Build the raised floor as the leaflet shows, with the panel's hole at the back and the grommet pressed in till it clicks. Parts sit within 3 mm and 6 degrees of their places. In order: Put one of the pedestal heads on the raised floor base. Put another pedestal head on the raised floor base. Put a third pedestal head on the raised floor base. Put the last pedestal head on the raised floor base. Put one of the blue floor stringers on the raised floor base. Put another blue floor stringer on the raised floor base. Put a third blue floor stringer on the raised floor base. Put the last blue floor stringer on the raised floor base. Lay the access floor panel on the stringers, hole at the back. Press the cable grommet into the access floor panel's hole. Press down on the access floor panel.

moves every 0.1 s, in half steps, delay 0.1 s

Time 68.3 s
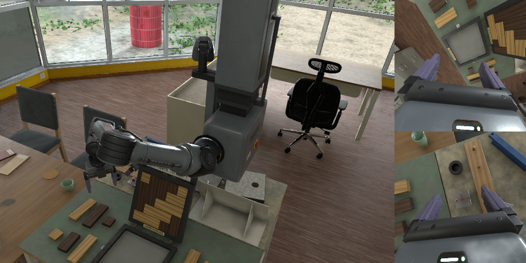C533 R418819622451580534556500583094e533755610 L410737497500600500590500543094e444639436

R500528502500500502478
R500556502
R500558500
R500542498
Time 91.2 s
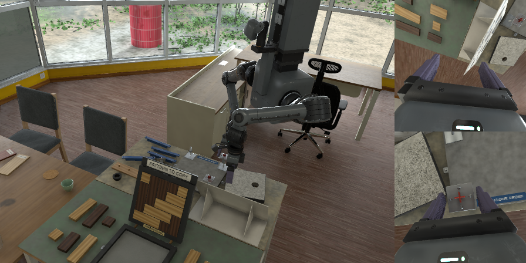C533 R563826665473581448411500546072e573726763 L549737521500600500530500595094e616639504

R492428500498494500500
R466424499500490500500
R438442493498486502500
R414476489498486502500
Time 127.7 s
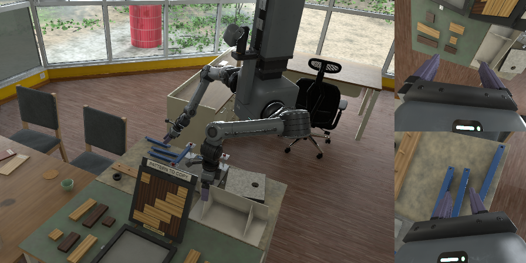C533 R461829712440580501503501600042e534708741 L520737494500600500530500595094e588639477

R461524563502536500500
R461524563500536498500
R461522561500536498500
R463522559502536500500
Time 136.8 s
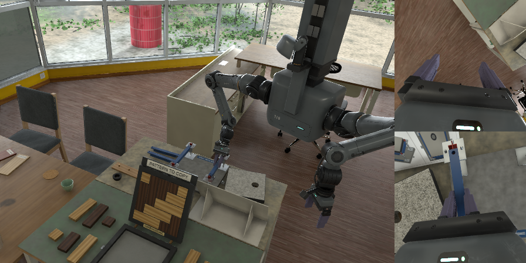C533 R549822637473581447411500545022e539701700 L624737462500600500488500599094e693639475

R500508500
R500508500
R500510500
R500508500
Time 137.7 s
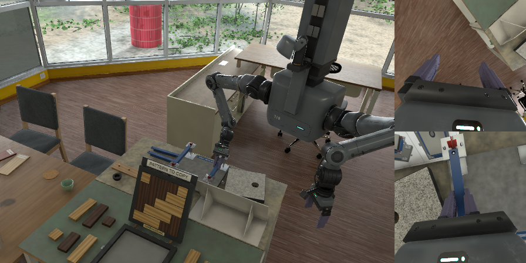C533 R549824637473581447411500545022e540703700 L624737462500600500488500599094e693639475

hold
R500500500500500500520
hold
hold
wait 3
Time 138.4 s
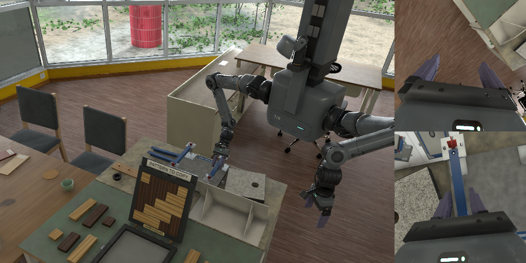C533 R549824637473581447411500545042e540703700 L624737462500600500488500599094e693639475

R500494500500502500500
R498468502500512500500
R492442506500524500500
R472444522500530500500
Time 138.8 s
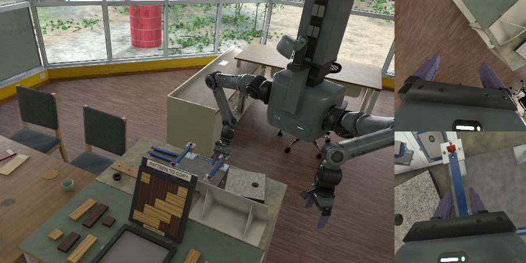C533 R548819637470581449414500551042e540701700 L624737462500600500488500599094e693639475

R451460537498534502500
R431478551498536502500
R421494561500534502500
R415502563500532502500
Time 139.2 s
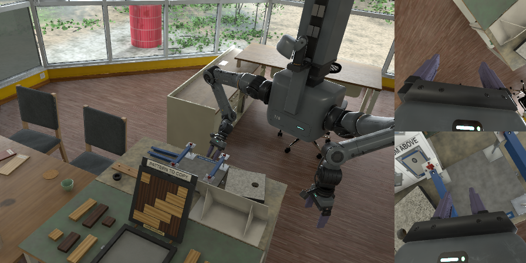C533 R536812646457580458430500572042e536693699 L624737462500600500488500599094e693639475

R415506565500532502500
R415508567500532502500
R415508567500532502500
R417506567500532502500
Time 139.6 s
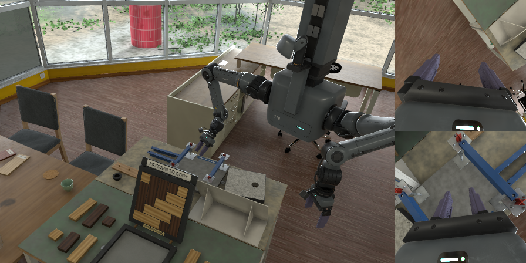C533 R517813661447580470450500587042e533688697 L624737462500600500488500599094e693639475

R417506567500532502500
R417506567500532500500
R417506569502532500500
R417506567502532502500
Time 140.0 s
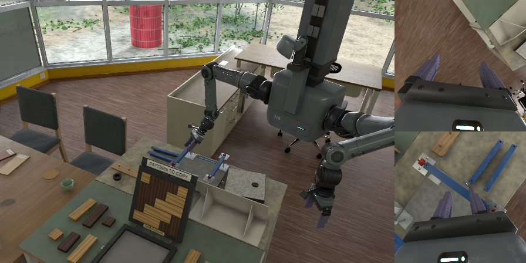C533 R501815674442579481470500595042e532685696 L624737462500600500488500599094e693639475

R421508567500532502500
R421508567500532500500
R419506567500532500500
R421508567500532502500
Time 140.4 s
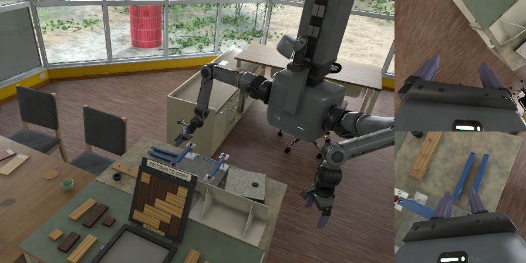C533 R482817689438579496494500600042e531686696 L624737462500600500488500599094e693639475

R427516563500532502500
R435530555502532500500
R447544547502532500500
R470560530500530502500
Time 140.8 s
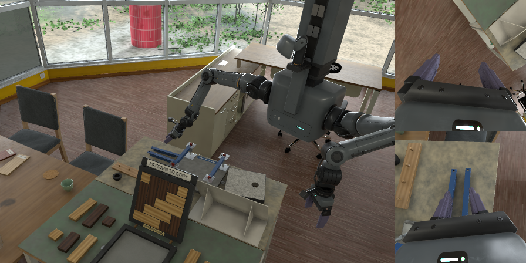C533 R464822704439578514522500598042e533694696 L624737462500600500488500599094e693639475

R490570514500524500500
R502568504502518500500
R502554500502514500500
R502530498
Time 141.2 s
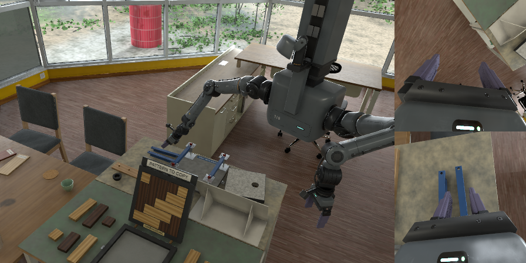C533 R461836708442578524538500592042e537712693 L624737462500600500488500599094e693639475

hold
hold
hold
hold
hold
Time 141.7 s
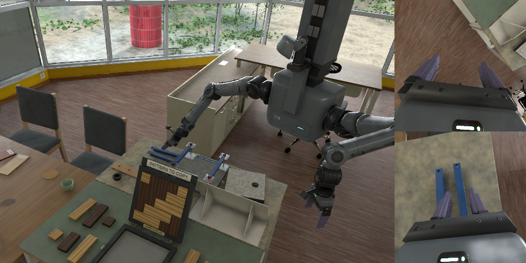C533 R461838707442578525540500592042e538717691 L624737462500600500488500599094e693639475

R502500500
hold
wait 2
R502524498
R502548496
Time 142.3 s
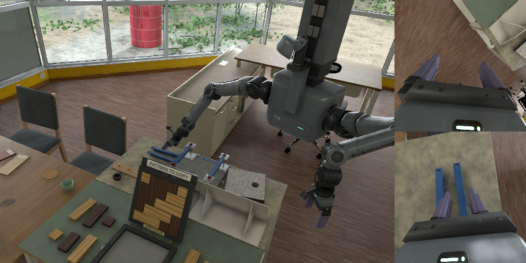C533 R461838708442578525540500592042e538717691 L624737462500600500488500599094e693639475

R506552494
R500540498
R498522502
hold
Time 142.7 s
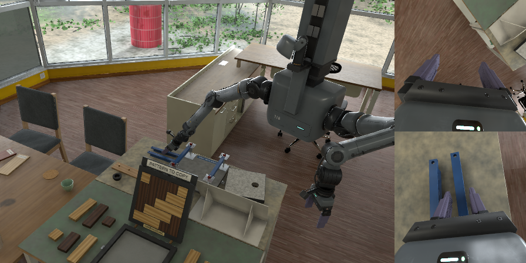C533 R462848707442578525540500592042e541729685 L624737462500600500488500599094e693639475

hold
R500500502500502500460
R502500500500502500460
R502500500500500500460
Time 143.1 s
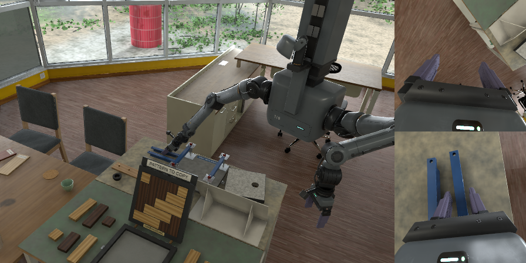C533 R462849707442577525540500592042e541730684 L624737462500600500488500599094e693639475

R500500500
R500500500500500500472
hold
hold
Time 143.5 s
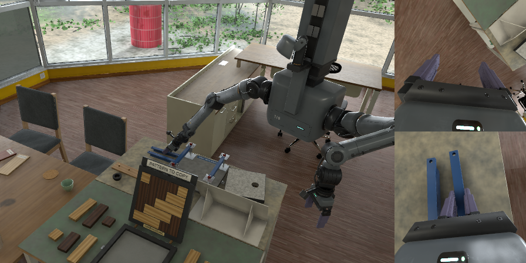C533 R462849707442577526540500592022e541730684 L624737462500600500488500599094e693639475

hold
R500494500
R500464500
R498426502
R494402502
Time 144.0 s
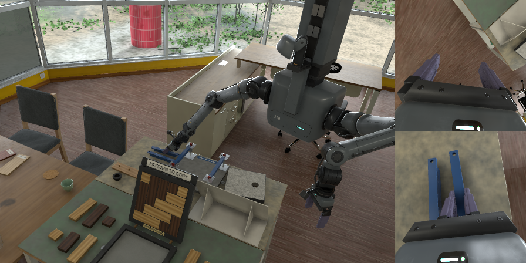C533 R462848707442578525540500592022e540726687 L625737461500600500488500599094e693639475

R500396494
R510400476
R519410460500502500500
R531434436
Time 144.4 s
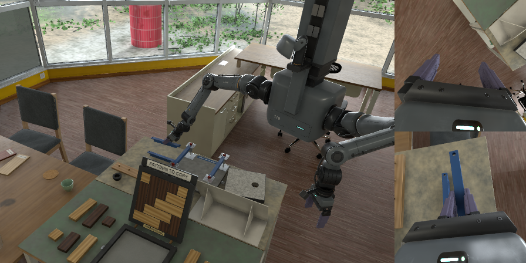C533 R463827706442577526540500591022e534700695 L624737462500600500488500599094e693639475

R541458421500502500500
R547476411
R547484409500502500500
R547488407
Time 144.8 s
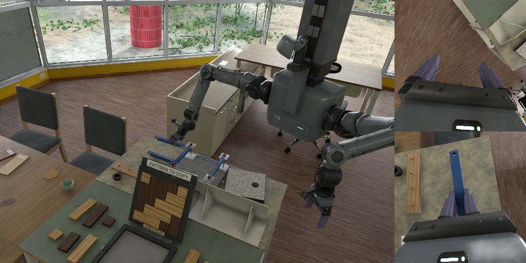C533 R472813689443577527542500591022e530687694 L624737462500600500488500599094e693639475

R547490407
R549490407500502500500
R549490407
R547490407500502500500
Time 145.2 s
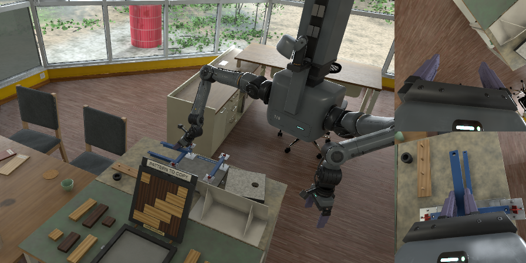C533 R483811668443577527543500590022e530690694 L624737462500600500488500599094e692639475

R547492409500502500500
R549492409500502500500
R547492411
R541496421500502500500
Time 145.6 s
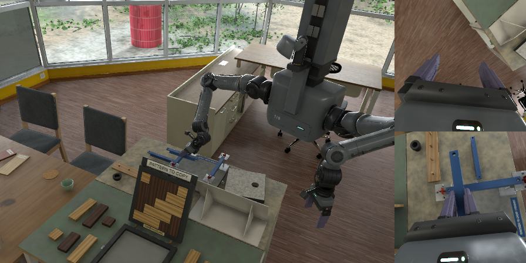C533 R494809647443577528544500590022e532704692 L624737462500600500488500599094e692639475

R535500433
R531508442
R527530450502502502500e545584465
R523548458e508536470
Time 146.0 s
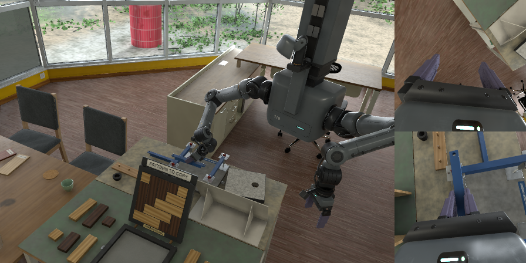C533 R503808631444578528545500589022e542729685 L624737462500600500488500599094e692639475

R514554478500502500500
R502544496
R496522506
R500506504
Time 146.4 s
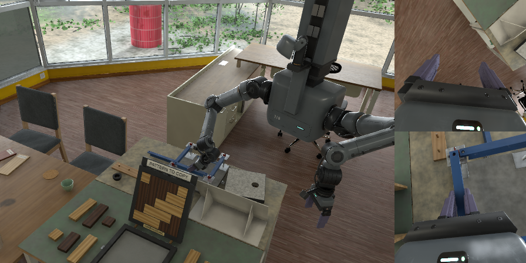C533 R506819625443577529546500589022e538732678 L624737462500600500488500599094e692639475

hold
hold
R500500500
R502504502
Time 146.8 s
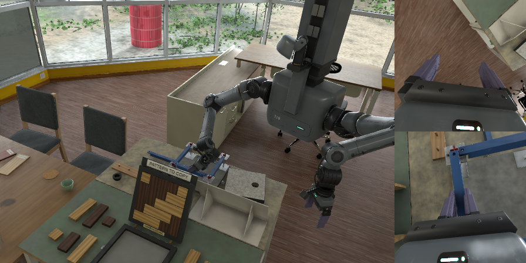C533 R506820626444577529546500589022e537731678 L624737462500600500488500599094e693639475

R502508502
R500510500
R500510500
R500508500
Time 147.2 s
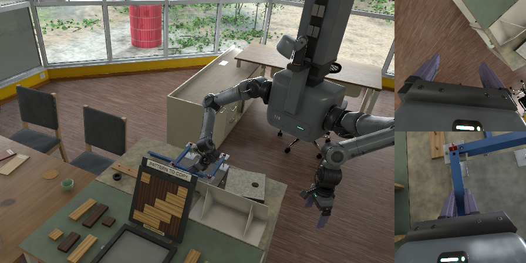C533 R506822626444577529546500589022e536730678 L624737462500600500488500599094e693639475

R500508500
R500508500
R500508500
R500508500
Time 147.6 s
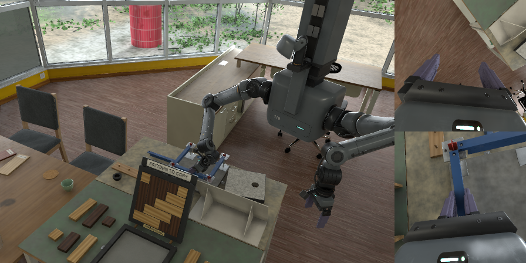C533 R506824626444577529546500589022e535729677 L624737462500600500488500599094e693639475

R500508500
R500500500
hold
R500500500
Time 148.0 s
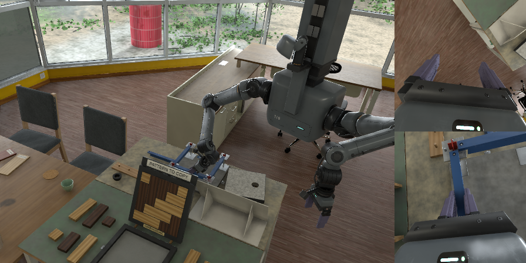C533 R506824626444577529546500589022e535729677 L624737462500600500488500599094e693639475

hold
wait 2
R502500500500500498520
hold
hold
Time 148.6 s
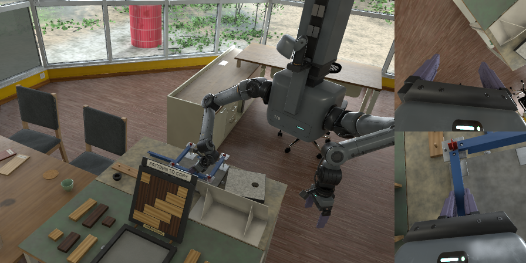C533 R506824626444578529546500589022e535729677 L624737462500600500488500599094e693639475

hold
hold
hold
R498490502
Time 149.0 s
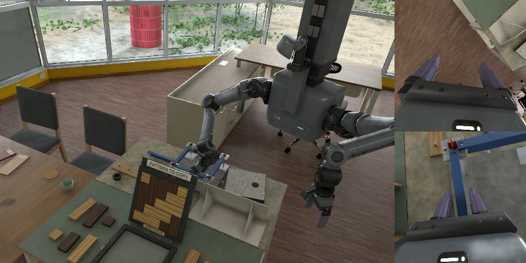C533 R506824626444578529546500589042e535730677 L624737462500600500488500599094e693639475

R498464502
R496442506
R478448532e506480528
R453464565e457414535
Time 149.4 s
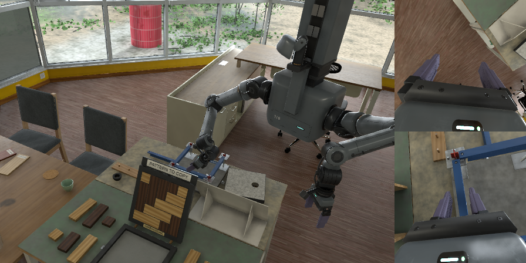C533 R505816627445578529546500589042e540732680 L625737462500600500488500599094e693639475

R433480583e449384541
R435500587
R439508587500500500500
R435506585
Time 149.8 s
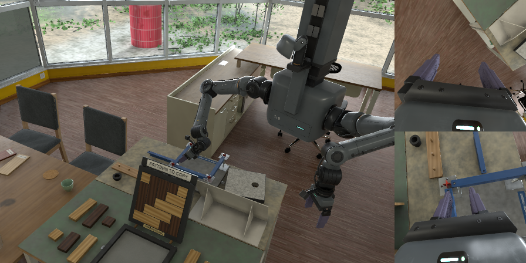C533 R492813645444578530546499589042e532711688 L624737462500600500488500599094e693639475

R435508587
R435508587
R437508587500498502500
R437510587
